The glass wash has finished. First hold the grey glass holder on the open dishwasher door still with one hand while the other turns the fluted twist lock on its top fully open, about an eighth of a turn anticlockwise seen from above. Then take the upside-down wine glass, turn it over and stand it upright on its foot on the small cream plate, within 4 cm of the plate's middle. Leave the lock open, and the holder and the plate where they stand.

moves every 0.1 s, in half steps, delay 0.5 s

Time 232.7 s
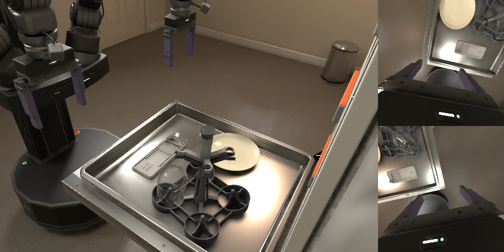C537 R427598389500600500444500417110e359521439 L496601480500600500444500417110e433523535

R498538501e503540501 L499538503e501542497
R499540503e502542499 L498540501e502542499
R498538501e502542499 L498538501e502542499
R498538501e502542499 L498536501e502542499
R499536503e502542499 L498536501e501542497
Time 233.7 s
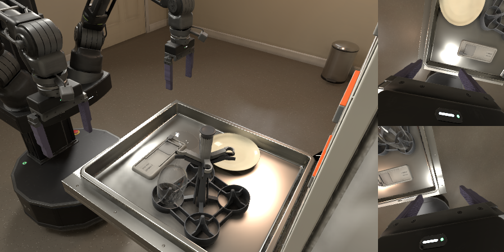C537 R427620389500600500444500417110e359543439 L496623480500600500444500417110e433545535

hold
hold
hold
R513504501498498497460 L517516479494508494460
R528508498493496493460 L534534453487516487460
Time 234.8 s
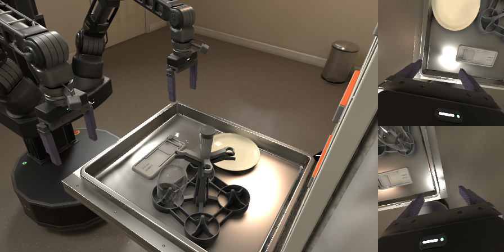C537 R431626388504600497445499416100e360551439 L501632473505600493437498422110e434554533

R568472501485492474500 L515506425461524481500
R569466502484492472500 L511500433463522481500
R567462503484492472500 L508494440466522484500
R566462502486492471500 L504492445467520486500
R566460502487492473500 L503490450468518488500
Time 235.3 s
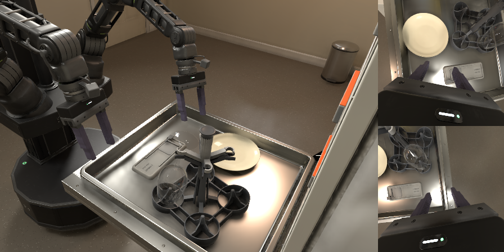C537 R449624387525596484452498412058e360550441 L510641449517590460417492444066e439557533

R564458503487494473500 L501490451470516487500
R565456505488494472500 L501488454470516487500
R564456506488494472500 L497486456469516489500
R563458504488496472500 L500484457469514489500
R563462504488496472500 L498482458468514488500
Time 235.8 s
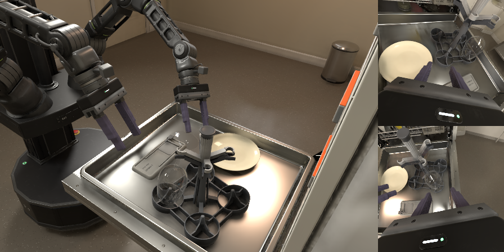C537 R468615388549583474458497409058e359549443 L513641431518570431407490466054e448563539

R563466501491498472500 L497480459466514489500
R562472502493500476500 L498478458463512488500
R554482502494500480500 L498476461463510488500
R546490501496502483500 L501476466465506490500
R533500500499504488500 L501480476471502493500
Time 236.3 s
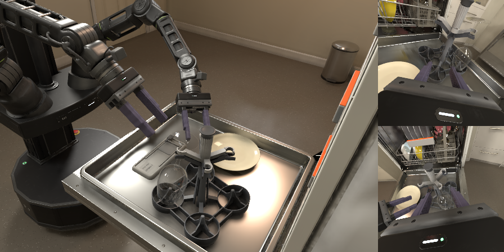C537 R487603388570565469462496408058e362549443 L513638419513547413402494482054e461577546

R522506500 L503486486481498496500
R508502502 L501492494489498498500
R501500502 L500496500
R498498501
hold
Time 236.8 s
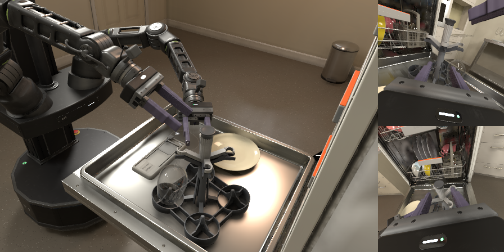C537 R502599389580549466461499408058e369552444 L513633408508517402400499492054e471604550

hold
hold
hold
R496498501 L496496501
hold
hold
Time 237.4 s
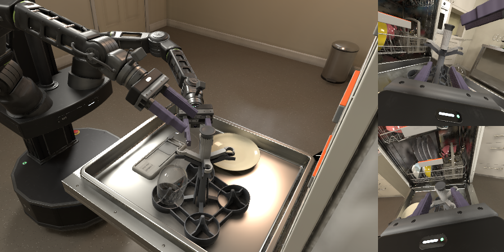C537 R505599389580548465460499408058e372553445 L513632407509510401400500491054e472613551

hold
R509506496502500499484 L500502478500500500491
R522516490 L502504456
R532528483500502500500 L502506438
R538532482 L505506427
R539534483 L504508423
R533532485 L504508430
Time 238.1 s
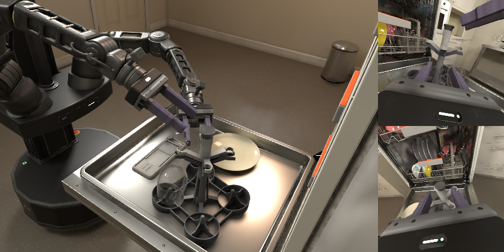C537 R505599389580548465460500408058e372553445 L513632406509510401400500491054e472613551

R527524490 L504504445
R517518493 L502502460
R508508497 L501500480
L499500496
hold
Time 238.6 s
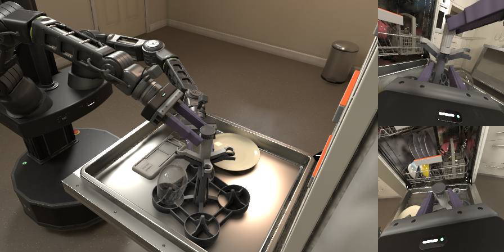C537 R515608384580549465460500408042e382561442 L515634387508510401400500492045e468616531

hold
hold
hold
R499498503
R499496503 L498496504
hold
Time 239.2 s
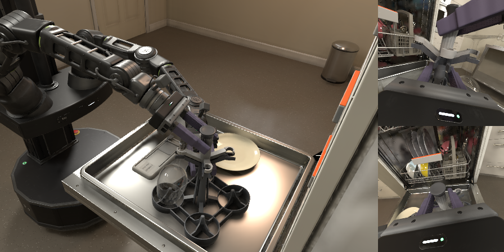C537 R518612382580548465460500409042e386566440 L515635380509510401400500491045e462618518

hold
hold
R501500504500500500479 L501498502500500500465
hold
hold
R498498504 L498498501
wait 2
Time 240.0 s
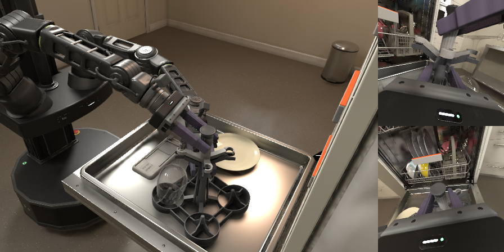C537 R518611382580548465460500409042e387566440 L515635380509510401400500491045e463618518

R498498501
hold
hold
R498498501500502500490
hold
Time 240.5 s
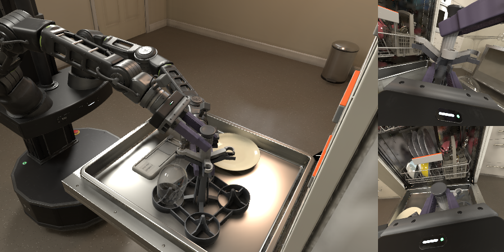C537 R518612383580548465460500409029e387566441 L516635380509510401400500491031e462618518

hold
R499500503500488500500
R501500504500474500500
R499500506500468500500
R500500507500468500500
R500500507502466499500
R500500507502466499500
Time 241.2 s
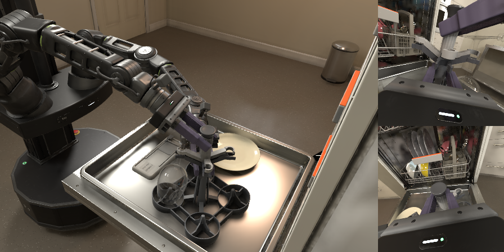C537 R518612383580548464459500409028e387566441 L516635380509510401400500491030e462618517

R500498507502470499500
R500498507502476499500
R499498506502486499500
hold
hold
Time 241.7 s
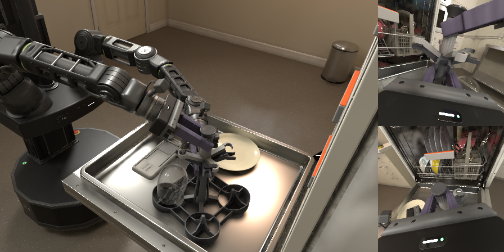C537 R519612384587549488486500401028e381575424 L516635380509511401400500491030e462618517

R499498503502500499510
R499498503502500499508
hold
hold
hold
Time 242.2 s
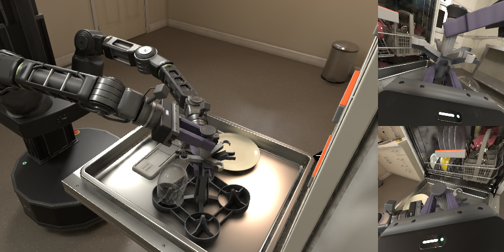C537 R519612384587549504504500400028e383584420 L516635380509511401400500491030e462618518

hold
R498498501499502498500
R498498501499512498500
R497498499500524500500
R497500499501530502500
R499500498500532500500
R499500498498534501500
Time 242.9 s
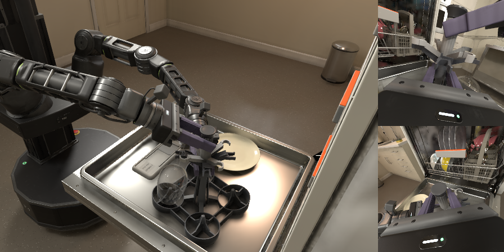C537 R519612385587548504504501400036e383584419 L516635380509511401400500491030e462618518

R498498497498534501500
R496496498500530500500
R496496498500526500500
R496498498498516501500
hold
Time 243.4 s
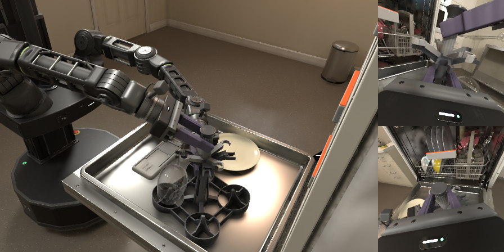C537 R519612384586548486483501401036e381574425 L516635380509510401400500491030e462618517

hold
R498500501500500500500
hold
R498498501500500500485
hold
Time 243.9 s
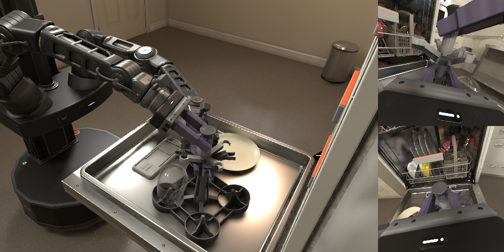C537 R519612383580548465460501408036e387566440 L516635380509510401400500491030e462618517

hold
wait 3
R498498504
hold
R498498504500500500490
hold
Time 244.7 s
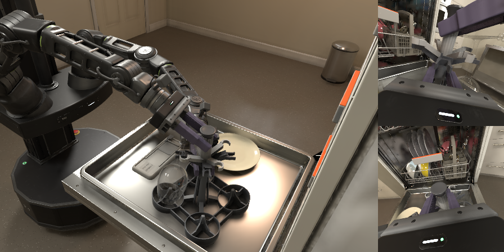C537 R519612383580548464459500409029e387566440 L516635380509510401400500491030e462618518

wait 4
R499500506500488500500
R501502509500474500500
R500502507500468500500
R500500507500466500500
R501500509500466500500
R499500510502466499500
R499500510502470499500
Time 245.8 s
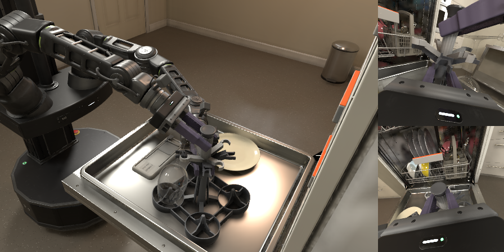C537 R519612383581548467462500407028e386567438 L516635381509511401400500491030e462618518

R498500508502476499500
R500500507502486499500
L497498502
hold
R499500506500496500500
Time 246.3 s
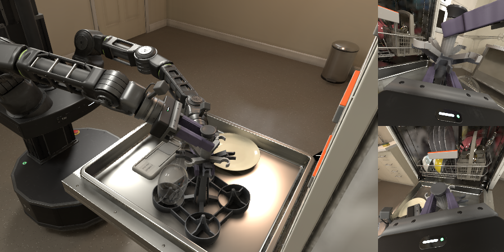C537 R519612384587548493493500400028e381579421 L516635380509511401400500491030e462617518

hold
hold
R499500506500496500511 L497498502500502500512
hold
hold
hold
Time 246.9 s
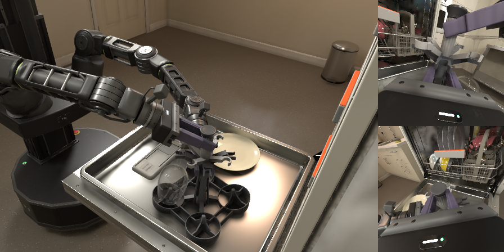C537 R519612384588548503503500400028e383584419 L516635380510511401400500490030e463618518

hold
hold
hold
hold
hold
R483488499500502500540 L499496513500500500508
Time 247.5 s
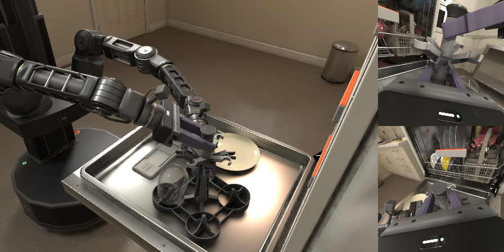C537 R519612385587549504505500400039e383585419 L516635380509511401400500491042e462618518

R468480495500504500540 L497494528
R453478495500504500540 L495490544
R444480499500500500540 L496492555
R434486498499498498540 L499488570500500500500
R431494498499498498540 L502486583503500501500
R430506499497496499540 L505484595506500501500
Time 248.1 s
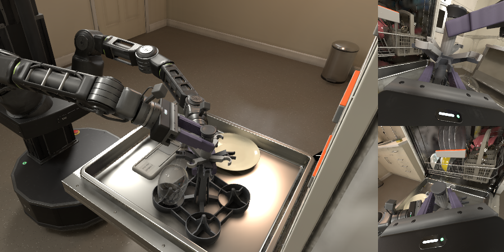C537 R517611384587548503504500400039e382583419 L516635382509511401400500491042e463617519

R428524500494494502540 L510484602506500501500
R427550498492494503536 L516482607507500503500
R435550500493494500500 L517480609508500502500e491440580
R443564502495494496500 L520478609510502501500e484440573
R455572501497496492500 L525478606508502502500e479450567
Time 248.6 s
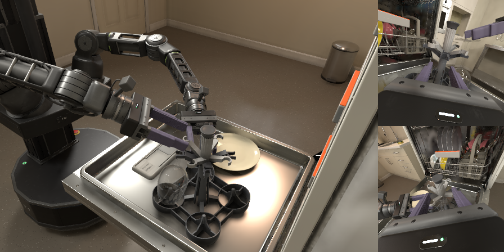C537 R500607384588547502503499400069e364573415 L516632401510512401401500490050e471613540

R469576501504500488500 L528476604507500500500e477452559
R483574504508504483500 L528476604507502500500
R497566502509506482500 L529476601506502501500
R508550502511506483500 L530476593506500501500
R516536502507504488500 L525478574
